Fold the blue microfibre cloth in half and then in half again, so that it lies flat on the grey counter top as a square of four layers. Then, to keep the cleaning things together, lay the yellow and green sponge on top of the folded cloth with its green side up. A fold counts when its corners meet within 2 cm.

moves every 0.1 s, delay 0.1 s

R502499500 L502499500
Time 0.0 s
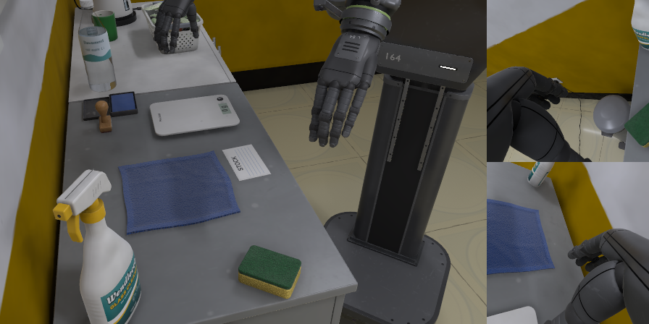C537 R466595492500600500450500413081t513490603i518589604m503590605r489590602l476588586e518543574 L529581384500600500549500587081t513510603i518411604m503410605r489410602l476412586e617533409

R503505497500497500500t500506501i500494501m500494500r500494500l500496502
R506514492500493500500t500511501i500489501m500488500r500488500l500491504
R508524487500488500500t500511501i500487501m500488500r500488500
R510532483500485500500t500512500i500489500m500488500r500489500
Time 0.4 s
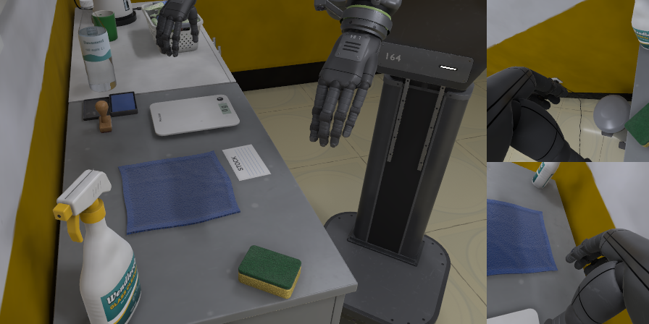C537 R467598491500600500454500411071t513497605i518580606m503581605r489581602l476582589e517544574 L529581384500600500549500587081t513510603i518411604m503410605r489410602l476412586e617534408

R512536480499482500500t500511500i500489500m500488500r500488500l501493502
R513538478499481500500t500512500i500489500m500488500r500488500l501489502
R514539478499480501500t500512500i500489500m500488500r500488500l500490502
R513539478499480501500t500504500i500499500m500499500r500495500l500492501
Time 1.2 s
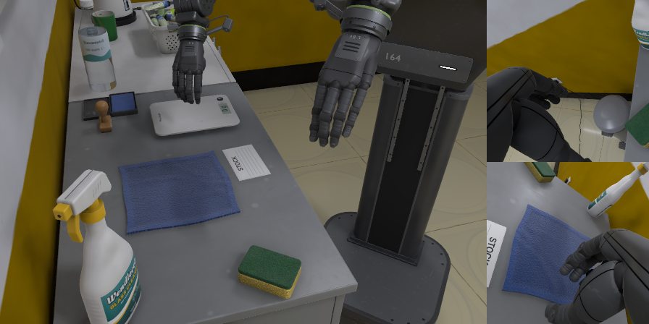C537 R474623477500600499494499400033t513517604i518562605m503563605r490562602l477564592e503558567 L529581384500600500549500587081t513510603i518411604m503410605r489410602l476412586e617533409

R513539479500480501500t500502500i500499500m500498500
R513539479499480500500t500504500i500497500m500498500
R513536480499482500500t500500501i500499500m500498500
R511532482499485500500t500499500
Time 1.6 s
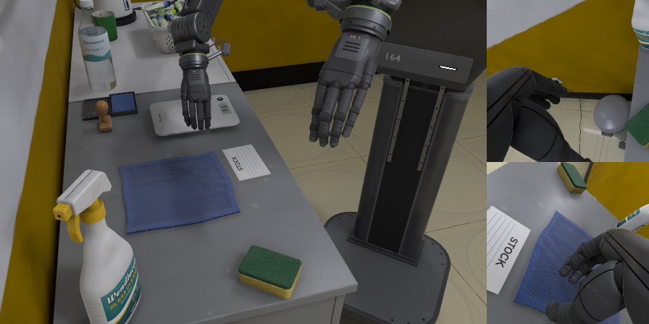C537 R477635470500600499516499401029t513519604i518560605m503561605r490561602l477563592e495566560 L529581384500600500549500587081t513510603i518411604m503410605r489410602l476412586e617533409

R509523487499489500500t500499500
hold
hold
R502501500500499501500
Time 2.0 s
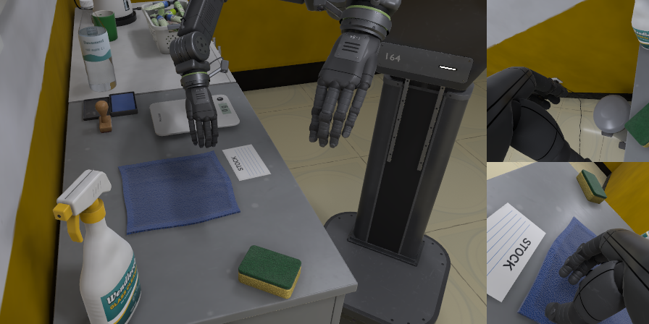C537 R480643466501600498528498404030t513518605i518560605m503561605r490561602l477563592e491572554 L529581384500600500549500587081t513510603i518411604m503410605r489410602l476412586e617533409

hold
hold
R501500500
R501507501
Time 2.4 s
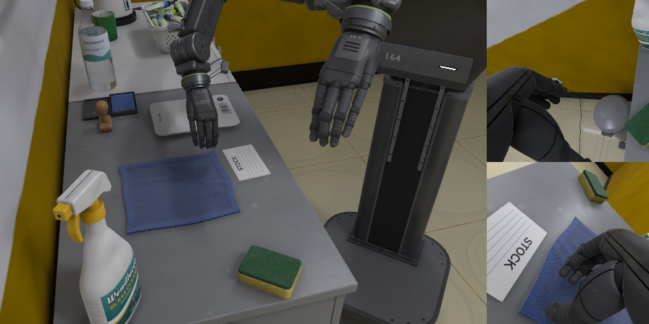C537 R480643466500600498528498404030t513518605i518560605m503561605r490561602l477563592e491573554 L529581384500600500549500587081t513510603i518411604m503410605r489410602l476412586e617533409

R501515501
R501523502
R500526501500501500500
R500523499
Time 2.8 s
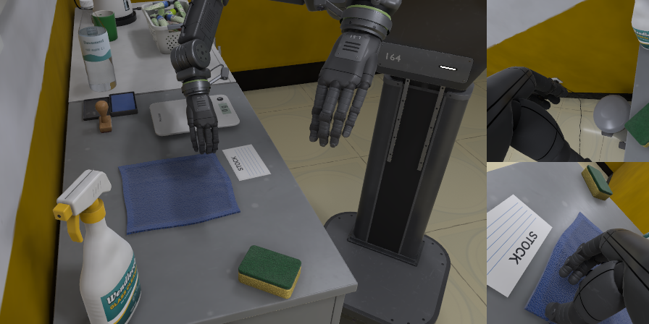C537 R479648466500600498528498404030t513518605i518560605m503561605r490561602l477563592e491574553 L529581384500600500549500587081t513510603i518411604m503410605r489410602l476412586e617533409

R500518497
R501511498
hold
Ri500501500
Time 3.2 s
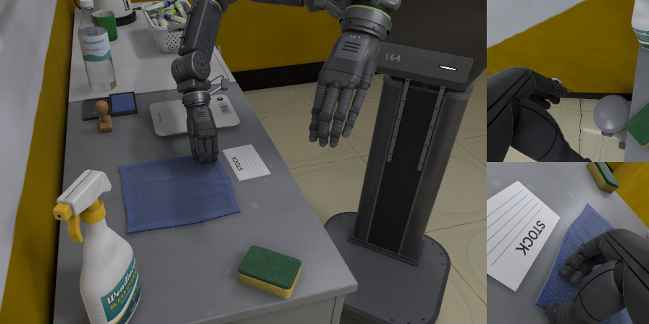C537 R479654465501600498528498404029t513518605i518560605m503560605r490561602l477563592e489576551 L529581384500600500549500587081t513510603i518411604m503410605r489410602l476412586e617533409

hold
hold
Rt500503500i500498500m500498500r500497500l500498500
Rt500505500i500496500m500496500r500495500l500495500
Rr500495500
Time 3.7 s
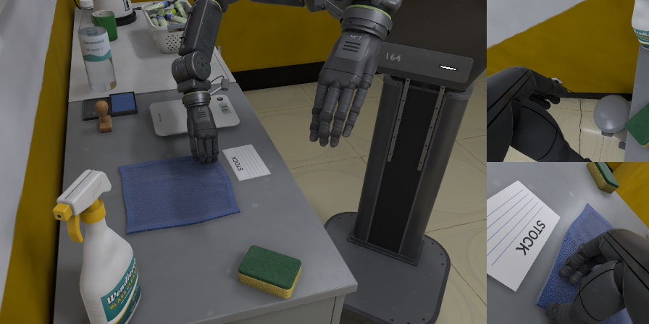C537 R479654465500600498527498404028t512519605i518559605m503559605r490560602l477562592e489577551 L529581384500600500549500587081t513510603i518411604m503410605r489410602l476412586e617533409

Rt500505500i500496500m500496500r500495500l500495500
Rt500505500i500496500m500496500r500495500l500495500
Ri500496500m500496500r500495500l500494500
Rt500505500i500496500m500496500r500494500l500494500
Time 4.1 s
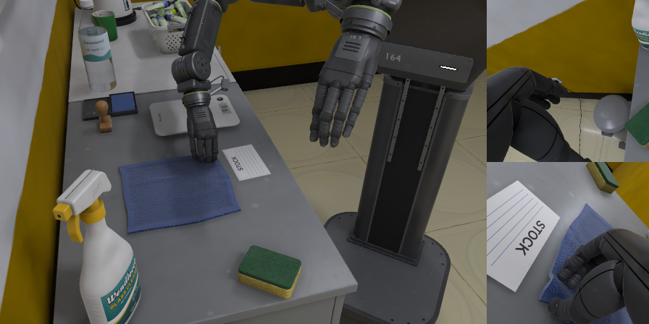C537 R479654465500600498527498404018t512524605i517555605m503555605r490554602l477556592e489577551 L529581384500600500549500587081t513510603i518411604m503410605r489410602l476412586e617533409

Rt500505500i500496500m500496500r500494500l500494500
Rt500505500i500496500m500496501r500494500l500494500
Rt501505500i500495500m500496501r500494500l500494500
Rt501505500i500495500m500496500r500494500l501494500
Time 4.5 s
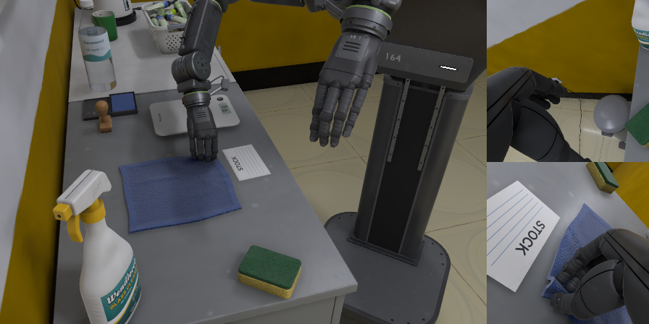C537 R479654465500600498527498404009t512529605i517551605m503550605r490547603l476548592e489577551 L529581384500600500549500587081t513510603i518411604m503410605r489410602l476412586e617533409

Rt501506500i500494500m500495500r500494500l501494500
Rt500507500i500493500m500495500r500494499l501494500
Rt500508499i500492499m500495500
Rt501503499i500491498m500494500
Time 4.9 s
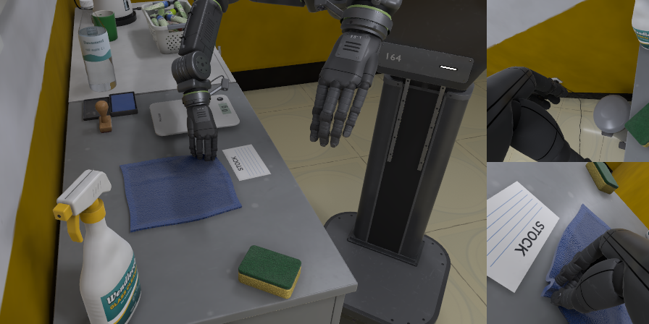C537 R479654465500600498527498404003t512531606i518548607m503546606r489540602l477541592e489577551 L529581384500600500549500587081t513510603i518411604m503410605r489410602l476412586e617533409

Ri500495498m500495499r500499500
Rt501511497i499493498m500497498
Rt501517495i499492497m500497497
R500501501t502520495i499491497
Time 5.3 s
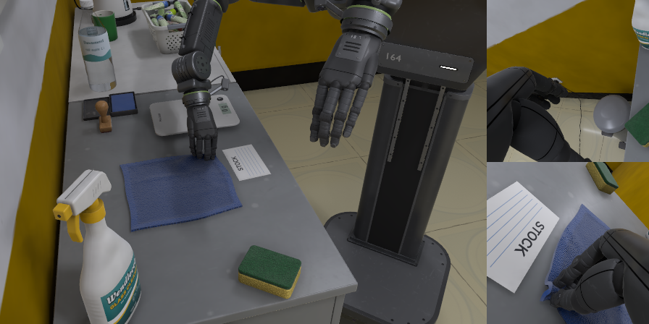C537 R479654465500600498527498404002t512530606i518545606m503544606r489538602l477540592e489577551 L529581384500600500549500587081t513510603i518411604m503410605r489410602l476412586e617534409

R501491499
R502481496
R504470490
R506463484 L502499501
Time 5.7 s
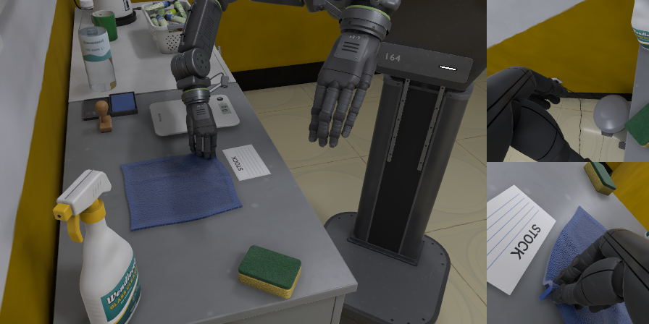C537 R479651464500600498527498404000t512533606i518546607m503546606r489538602l477539592e490576551 L529581384500600500549500587081t513510603i518411604m503410605r489410602l476412586e617534409

R509463476t502517495i499488496m501494498
R510468469
R511477464m501493498
R512485460 L501500500
